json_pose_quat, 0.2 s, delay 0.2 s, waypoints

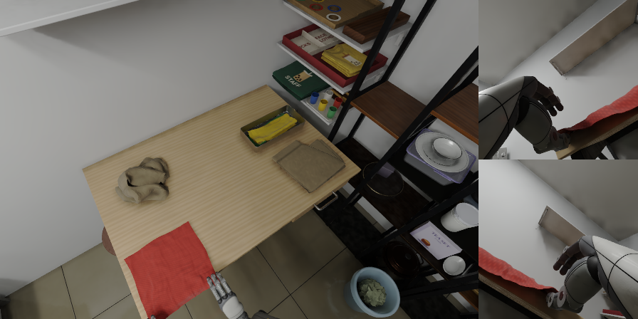R 552 -127 24, 98 -2 -22, 22 0 98, 42, tips 14 22 134, 24 80 135, 6 80 135, -11 81 131. L 561 112 24, 98 -2 -22, -22 0 -98, 41, tips 14 -22 134, 25 -80 135, 6 -79 136, -12 -81 132. Base. Camera 379 -106 1087, 45 -34 -83, -59 -81 2
{"right": {"position": [0.552, -0.127, 0.024], "rotation": [0.448, 0.556, 0.547, 0.438], "gripper": 0.042, "thumb": [0.014, 0.022, 0.134], "index": [0.024, 0.080, 0.135], "middle": [0.006, 0.080, 0.135], "ring": [-0.011, 0.081, 0.131]}, "left": {"position": [0.561, 0.112, 0.024], "rotation": [0.435, -0.546, 0.558, -0.448], "gripper": 0.041, "thumb": [0.014, -0.022, 0.134], "index": [0.025, -0.080, 0.135], "middle": [0.006, -0.079, 0.136], "ring": [-0.012, -0.081, 0.132]}, "base": [0.000, 0.000, 0.000]}

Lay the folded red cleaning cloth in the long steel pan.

{"right": {"position": [0.552, -0.127, 0.020], "gripper": 0.030, "thumb": [0.015, 0.028, 0.134], "index": [0.024, 0.074, 0.135], "middle": [0.006, 0.072, 0.135], "ring": [-0.011, 0.073, 0.131]}, "left": {"position": [0.562, 0.112, 0.019], "rotation": [0.438, -0.546, 0.558, -0.446], "gripper": 0.027, "thumb": [0.015, -0.028, 0.134], "index": [0.025, -0.072, 0.135], "middle": [0.006, -0.069, 0.136], "ring": [-0.012, -0.070, 0.132]}}
